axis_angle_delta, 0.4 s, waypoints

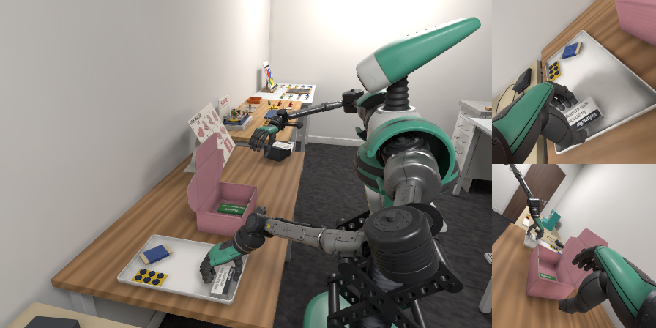R 476 -228 972, 20 54 -82, 29 77 57, 73, tips 15 3 125, 21 90 126, 4 91 126, -12 91 122, -28 93 108. L 474 324 808, 0 -1 -100, -100 -3 0, 52, tips 15 -13 124, 21 -80 125, 4 -80 125, -12 -81 122, -28 -82 109. Base. Camera 264 952 1437, 21 -89 -40, -97 -24 1

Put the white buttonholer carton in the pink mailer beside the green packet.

right position: 0.0 0.0 0.0; gripper: 7.3; thumb: 0.0 0.0 0.0; index: 0.0 0.0 0.0; middle: 0.0 0.0 0.0; ring: 0.0 0.0 0.0; little: 0.0 0.0 0.0
left position: 0.0 0.1 -1.4; gripper: 5.2; thumb: 0.0 0.0 0.0; index: 0.0 0.0 0.0; middle: 0.0 0.0 0.0; ring: 0.0 0.0 0.0; little: 0.0 0.0 0.0
base: 0.0 0.0 0.0
